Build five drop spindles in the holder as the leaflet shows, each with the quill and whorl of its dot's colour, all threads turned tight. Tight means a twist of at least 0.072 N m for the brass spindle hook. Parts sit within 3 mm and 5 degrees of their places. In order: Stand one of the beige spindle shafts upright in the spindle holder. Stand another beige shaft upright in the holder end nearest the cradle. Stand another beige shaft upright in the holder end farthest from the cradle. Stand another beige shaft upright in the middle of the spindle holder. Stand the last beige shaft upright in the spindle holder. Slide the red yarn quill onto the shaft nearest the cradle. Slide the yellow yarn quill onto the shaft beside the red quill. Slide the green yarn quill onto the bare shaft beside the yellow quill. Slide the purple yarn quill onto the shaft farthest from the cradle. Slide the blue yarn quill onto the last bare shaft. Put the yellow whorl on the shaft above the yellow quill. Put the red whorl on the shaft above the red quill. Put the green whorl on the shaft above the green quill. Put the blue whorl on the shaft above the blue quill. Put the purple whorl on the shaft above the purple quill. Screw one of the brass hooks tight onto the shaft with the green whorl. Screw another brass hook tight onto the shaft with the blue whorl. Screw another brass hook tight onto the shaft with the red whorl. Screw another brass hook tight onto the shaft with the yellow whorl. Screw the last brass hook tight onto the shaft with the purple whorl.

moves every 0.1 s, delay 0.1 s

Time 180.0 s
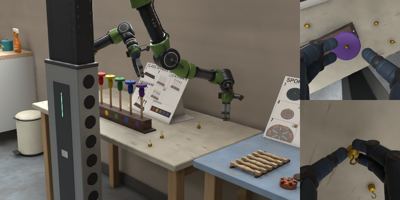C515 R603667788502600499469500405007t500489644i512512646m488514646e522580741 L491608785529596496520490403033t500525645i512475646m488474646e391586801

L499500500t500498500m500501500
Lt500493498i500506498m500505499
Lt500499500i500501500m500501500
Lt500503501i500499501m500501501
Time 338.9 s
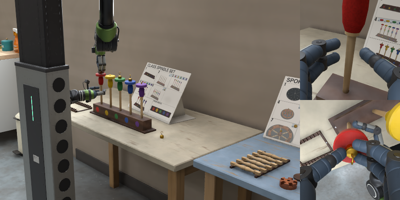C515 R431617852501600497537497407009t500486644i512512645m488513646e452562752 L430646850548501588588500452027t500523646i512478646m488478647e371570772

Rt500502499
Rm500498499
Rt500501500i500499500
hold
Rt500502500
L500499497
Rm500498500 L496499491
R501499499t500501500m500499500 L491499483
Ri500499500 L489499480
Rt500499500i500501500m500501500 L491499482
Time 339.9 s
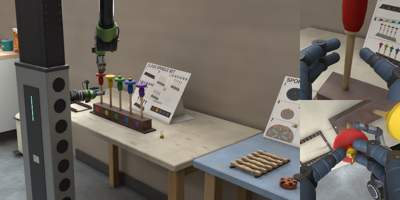C515 R431617853501600497537497407010t500486645i512512646m488513646e452562752 L429646848548501588588500452027t500523646i512478646m488478647e370570770

Rt500498500i500502500m500502500 L495499489
Rt500496500i500504500m500504500
R500499499t500495500i500505500m500505500
R500496499i500505500
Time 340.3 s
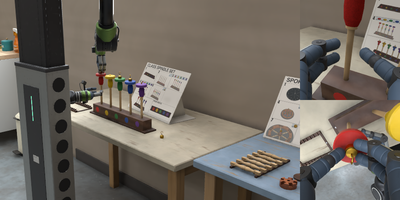C515 R431617852501600497537497407014t500484645i512514646m488515646e452562753 L427646844548501588588500452027t500523646i512478646m488478647e369569766

R499485499t500497500i500504500m500503500
R499474498m500502500
R499471498i500502500
R500475498
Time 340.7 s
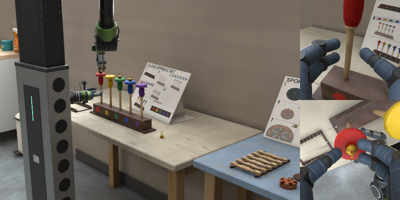C515 R431613853501600497537497407023t500479645i512519646m488519646e452562753 L427646844548501588588500452027t500523646i512478646m488478647e369569766

R501485499t500499500
R501492499
hold
hold
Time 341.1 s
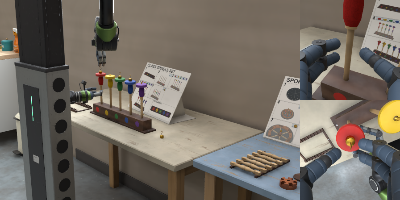C515 R431607853501600497537497407025t500479645i512520646m488520647e452562753 L427646844548501588588500452027t500523646i512478646m488478647e369569766

hold
R505493487500497500500t500498500i500503500m500503500
R511487474500494500500
R520486458501491500500
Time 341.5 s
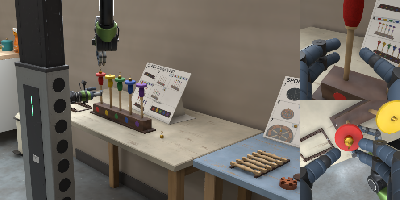C515 R432605851501600497539497408027t500477645i512521646m488521647e452562753 L427646844548501588588500452027t500523646i512478646m488478647e369569766

R526490446501488500500 L500499498
R530496439500487500500
R531499437500486500500
R531503438499487499500
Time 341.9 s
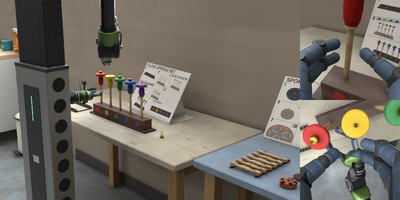C515 R441602833501600498551498414030t500476645i512523646m488523647e456568738 L427646844548501588588500452027t500523646i512478646m488478647e369569766

R531505438499487499500
R531507438499487499500
R531508438499487500500
R531509439499487500500
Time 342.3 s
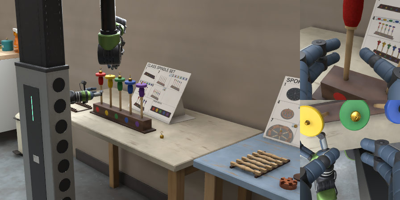C515 R452604812502600499564498423030t500476645i512523646m488523647e459571719 L427646844548501588588500452027t500523646i512478646m488478647e369569766

R531509439499486500500
R532511440500486499500
R533513441500486499500
R535517444499486499500
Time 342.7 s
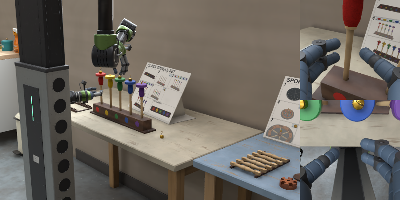C515 R464608791502600499576498435030t500476645i512523646m488523647e456571701 L427646844548501588588500452027t500523646i512478646m488478647e369569766

R536521447499485500500
R538526451499485500500
R540531455499485500500
R542537461499485500500
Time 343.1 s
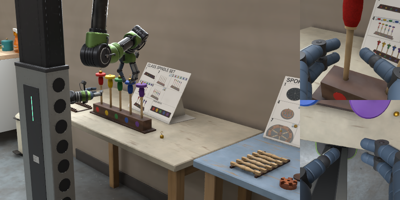C515 R477615773502600500586498449030t500476645i512523646m488523647e448569691 L427646844548500588588500452027t500523646i512478646m488478647e369569766

R543541467499484500500
R544545473499484499500
R545548478499485499500
R545551483499485499500
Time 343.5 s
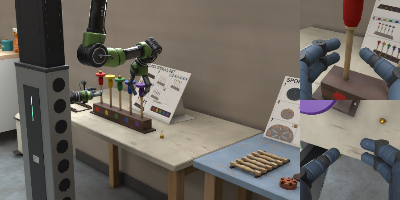C515 R492629762502600500594498467030t500476645i512523646m488523647e443569697 L427646844548501588588500452027t500523646i512478646m488478647e369569766

R544552486499486500500
R543553487500486500500
R541552488500486500500
R536549490500488499500
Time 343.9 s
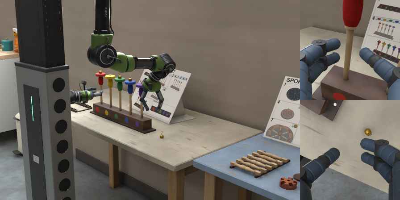C515 R507648757501600500599499483030t500476645i512523646m488523647e452571707 L427646844548501588588500452027t500523646i512478646m488478647e369569766

R529543492500490499500
R520534494500493499500
R512525496
R505514498500498499500
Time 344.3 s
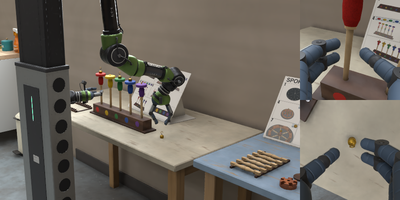C515 R517662754501600501600499494030t500476645i512523646m488523647e464572714 L427646844548501588588500452027t500523646i512478646m488478647e369569766

hold
hold
hold
hold
hold
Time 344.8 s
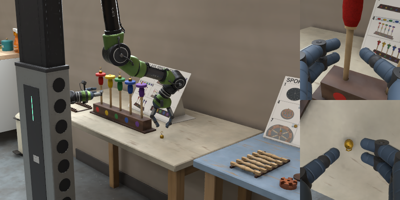C515 R518665754502600501600498495030t500476645i512523646m488523647e466571716 L427646844548501588588500452027t500523646i512478646m488478647e369569766

R499500500
R499500501
hold
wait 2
R497509495499500500500
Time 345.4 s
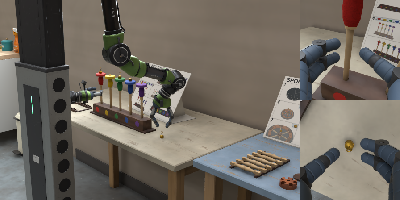C515 R518665755502600501600498495030t500476645i512523646m488523647e466571716 L427646844548501588588500452027t500523646i512478646m488478647e369569766

R495518490
R494527489
R496529492t500504500i500497500m500496500
R498525496t500510500i500489500m500489500
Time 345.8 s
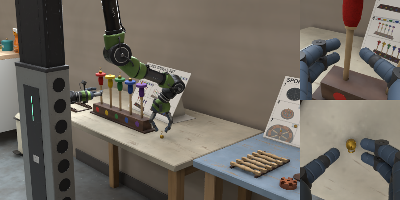C515 R517672752502600500600498495030t500476645i512523646m488523647e467571716 L427646844548501588588500452027t500523646i512478646m488478647e369569766

R499518498t500503499i500498499m500497499
R499510499t500502500i500498500m500498500
R499504499500500500500t500504500i500496500m500496500
Rt500503501i500497501m500496501
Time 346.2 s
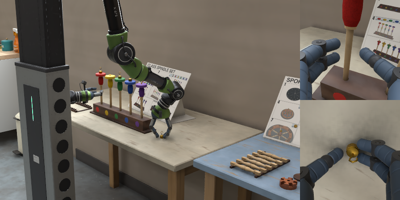C515 R516678751502600500600498495019t500482645i512518646m488518646e471571718 L427646844548501588588500452027t500523646i512478646m488478647e369569766

Rt500504500i500496500m500495500
Rm500498499
R500499500t500508497i500494498m500494498
R499489500t500513494i500490496m500490496 L500500496499503500500
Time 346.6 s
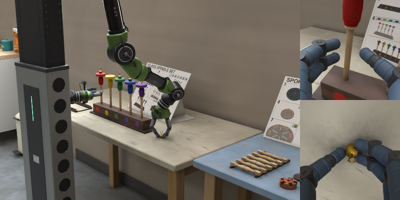C515 R516678751502600500600498495011t500485645i512515646m488513646e471571718 L427646844548501588588500452027t500523646i512478646m488478647e369569766

R499476500t500514494i500489496m500489496 L500500492498508501500
R493460501501500500500t500512495 L500500487497513502500
R486448502503500499500t500511496i500489496 L501501483496518503500
R476442504504500498500t500510496 L503500480497521503500
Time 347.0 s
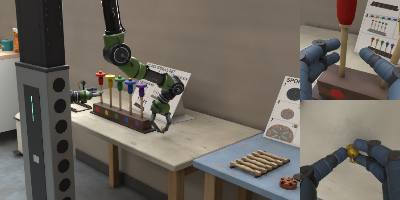C515 R516669752502600500600498495007t500489644i512514646m488511646e467571716 L428646841557503582582500443027t500523646i512478646m488478647e372569764

R468441506505501498500 L504499480497522502500
R462444509504500498500 L506498481499523500500
R458448513504500498500t500509496i500491496m500492497 L508497482500522498500
R455452517503499498500 L509496484502521497500
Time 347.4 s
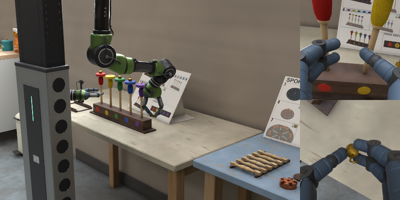C515 R505649754505600505600496495007t500488644i512513646m488511646e451571707 L430646834576506565565500424027t500523646i512478646m488478647e378569764

R452456521502498499500i500491497 L511496487503518496500
R450461524501497499500 L512497493503514497500
R448465526501497499500 L514498498502509497500
R448468530501496500500 L511499500501505498500
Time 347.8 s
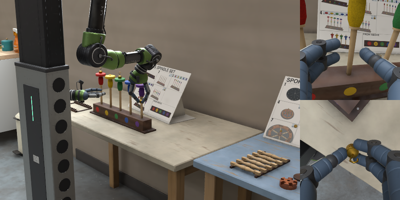C515 R489634761507599507600493497007t500488644i512513646m488511646e443569696 L434645829587501548548500413027t500523646i512478646m488478647e378571771

R448470533500496500500
R451472538499495500500
R454473542499495500500
R458474548499495500500
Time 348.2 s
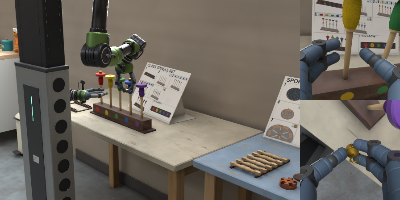C515 R471624773508599507600492502007t500488644i512513646m488511646e448569690 L436644829589500546546500411027t500523646i512478646m488478647e377571775

R461475551499495500500
R464476554499495500500
R466477556499495500500
R469480557498494500500
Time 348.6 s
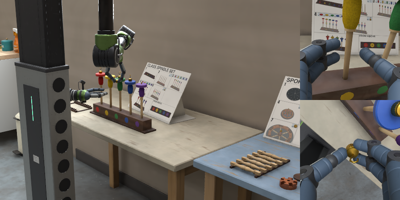C515 R458615790509599505599491508007t500488644i512513646m488511646e457571702 L437644829589500546546500411027t500523646i512478646m488478647e377571775

R471482559498494500500t500508497i500490496m500493497
R476486561498494501500
R481490563498495501500
R488496560499495501500
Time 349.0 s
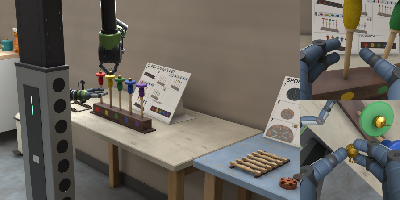C515 R448610811509600503598491516007t500488644i512513646m488511646e459571724 L436644830589500546546500411027t500523646i512478646m488478647e377571775

R494501555499496500500
R498505542499497500500
R500508528500498500500 L500499499
R500507514
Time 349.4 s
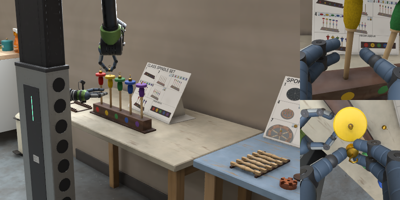C515 R446611829508600501598492520007t500488644i512513646m488511646e459566745 L436645830589500546546500411027t500523646i512478646m488478647e377571775

R500504505501499500500
hold
hold
hold
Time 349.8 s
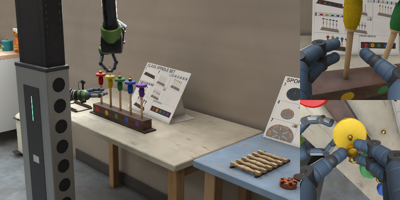C515 R446612832508600502597492521007t500488644i512513646m488511646e459564749 L436644830589500546546500411027t500523646i512478646m488478647e377571775

hold
hold
R500499498
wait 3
R500502504500500502500
R499505509499500504500 L501500500
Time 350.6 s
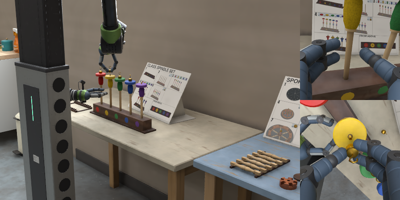C515 R446612832508600502597492521007t500488644i512513646m488511646e459564749 L436644830589500546546500411027t500523646i512478646m488478647e377571775

R499507509499500504500 L510501504
R500509505 L519503509
R500509501 L523504511
R500508498 L521503510
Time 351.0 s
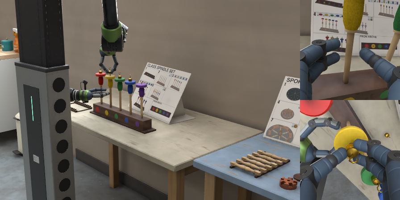C515 R446615835504600500598496522007t500488644i512513646m488511646e459563752 L440645832589500546546500411027t500523646i512478646m488478647e376571777

R500505498 L513502505
hold
hold
L500499499t500495500i500503501m500504500
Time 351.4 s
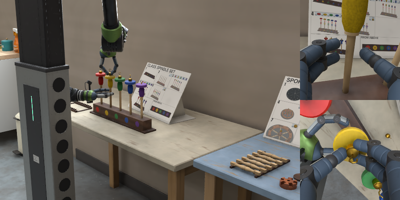C515 R446617835504600501598496522007t500488644i512513646m488511646e459563752 L445646834589500546546500411027t500523646i512478646m488478647e376572782

Li500504501m500505500
Lt500494500m500505500
Lt500494500i500506500m500505500
Lt500494500i500506500m500505500
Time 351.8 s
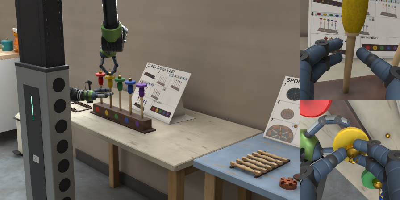C515 R446617835504600501598496522007t500488644i512513646m488511646e459563752 L445646834589500546546500411018t500517646i512481647m488483647e376572782

Lt500494500i500506500m500505500
Li500506500m500505500
Lt500497498i500502499m500502499
Lt500492496i500506497m500506497
Lt500487493i500509495m500509495
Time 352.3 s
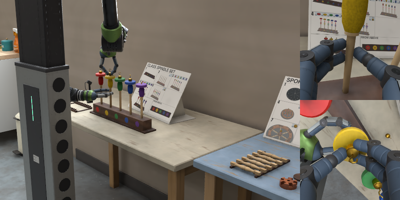C515 R446617835504600501598496522007t500488644i512513646m488511646e459563752 L445646834589500546546500411009t500513646i512487647m488487647e376572782

Lm500509496
Lt500487494i500509496
hold
Lm500509497
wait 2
R500500499500517501500 L500499498501495500500
R500500500500535502500 L500499497501490500500
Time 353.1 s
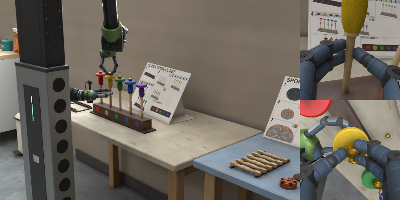C515 R446617835504600501598496521007t500488644i512513646m488511646e459563752 L445646834589500546546500411007t500511645i512488646m488487646e376572782

R501500500500551502500 L501499496501485500500
R501500499501559501500 L501499496500483500500
R501500499501562500500 L501499496500482500500
R500500500501563500500 L500499497500482500500
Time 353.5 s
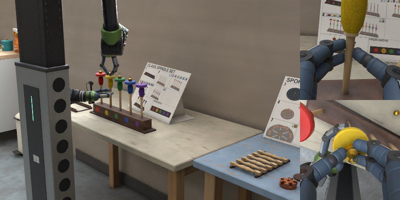C515 R446617835503600498593497463007t500488644i512513646m488511646e459566745 L446646834580500560560500420006t500511644i512487646m488487646e373571776

R500500501501560500500 L500499498500482500500
R500500501501555500500t500507498i500492497m500495499 L500500498500484500500t500489495i500510496m500510495
R500500500501540500500t500503499i500497499m500498500 L499500498500488500500
Rt500499500i500501500m500501500
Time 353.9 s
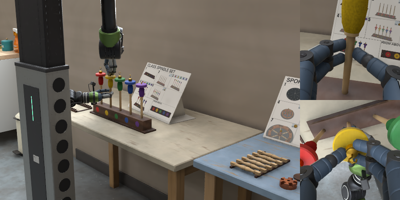C515 R446617836501600497547497412007t500487645i512513646m488511646e458568736 L446646834566500575575500434006t500511644i512487646m488487646e366570775

R500500499501491499500t500498500i500503500m500502500 L498499499500502500500
R500500498500465499500t500498499i500503500m500503499 L498499500500509500500
R500499498500444500500 L498499500500515500500
R499498498500433500500i500501500 L498500501500518500500
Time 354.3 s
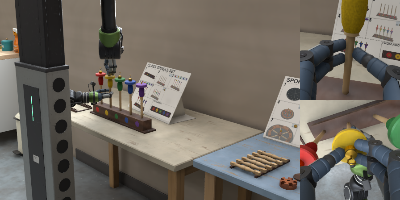C515 R446617835502600497558496419013t500484645i512515646m488513646e458569736 L445646834568499573573500432006t500511644i512487646m488487646e366570775

R498497498500429501500 L498500502500520500500
R498497498500428501500 L498501502500520501500
R499497498500431501500 L498501502500520501500
R499497498500437501500t500497501i500498501m500499501 L498501501499518501500
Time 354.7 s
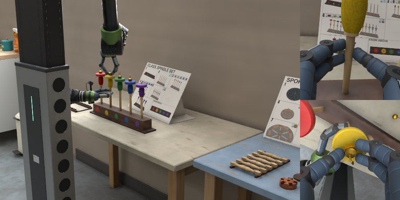C515 R446616835504600499599496489014t500484644i512516646m488514645e459565745 L445646834583499556556501417006t500511644i512487646m488487646e374571776

R499497498500454501500i500497501m500498501 L498500501499513500500
R499498498
R500499498500507500500t500504499i500498499m500499499 L500499498500498500500
R500500499500535500500t500510497i500494497m500496498 L501499497501490500500
